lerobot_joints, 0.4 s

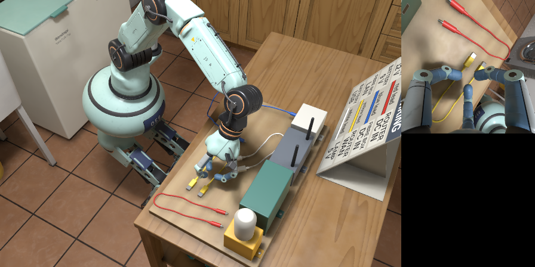R joints 22 22 83 -23 67 161, 451 -289 924, -17 -39 -90, -97 -8 22, 25, tips 0 -21 133, 18 10 132, -18 10 132. Torso joints 132. Base. Camera 767 -814 1825, -35 55 -76, 86 51 -3
{"j1.pos": 21.5, "j2.pos": 22.2, "j3.pos": 82.9, "j4.pos": -22.8, "j5.pos": 67.0, "j6.pos": 161.2, "grip.pos": 18, "thumb_x.pos": 0.0, "thumb_y.pos": -20.7, "thumb_z.pos": 132.7, "index_x.pos": 17.6, "index_y.pos": 10.4, "index_z.pos": 132.5, "middle_x.pos": -17.7, "middle_y.pos": 10.2, "middle_z.pos": 132.3, "t1.pos": 131.8, "forward.pos": 0.0, "left.pos": 0.0, "turn_left.pos": 0.0}

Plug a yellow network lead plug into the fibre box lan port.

{"j1.pos": 23.2, "j2.pos": 24.4, "j3.pos": 82.9, "j4.pos": -23.7, "j5.pos": 64.6, "j6.pos": 162.3, "grip.pos": 18, "thumb_x.pos": 0.0, "thumb_y.pos": -20.9, "thumb_z.pos": 132.0, "index_x.pos": 17.4, "index_y.pos": 9.9, "index_z.pos": 132.8, "middle_x.pos": -17.7, "middle_y.pos": 10.3, "middle_z.pos": 131.9, "t1.pos": 131.8, "forward.pos": 0.0, "left.pos": 0.0, "turn_left.pos": 0.0}
